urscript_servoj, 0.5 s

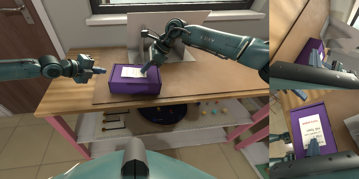R joints 89 27 -88 75 -72 68 -43, 557 -39 93, 4 51 -86, 100 -5 1, 0. L joints 100 56 -117 106 83 -11 -88, 561 148 86, 59 -62 -51, 28 -44 85, 0. Torso joints 255. Base. Head 0 46. Camera 108 0 425, 70 0 -71, 0 -100 0
servoj([1.5495, 0.4749, -1.5315, 1.3103, -1.2527, 1.1831, -0.7486]) # right
rq_move(255) # right
servoj([1.7372, 0.9779, -2.0385, 1.8430, 1.4566, -0.1990, -1.5417]) # left
rq_move(255) # left
set_torso([0.255])
set_base([0.000, 0.000, 0.0000])
set_head([0.0022, 0.7980])

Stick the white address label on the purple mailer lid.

servoj([1.5532, 0.4322, -1.5694, 1.2819, -1.2431, 1.1607, -0.7400]) # right
rq_move(254) # right
servoj([1.5754, 0.9304, -1.9402, 1.8019, 1.2286, -0.1950, -1.3797]) # left
set_torso([0.256])
set_head([0.0049, 0.7956])
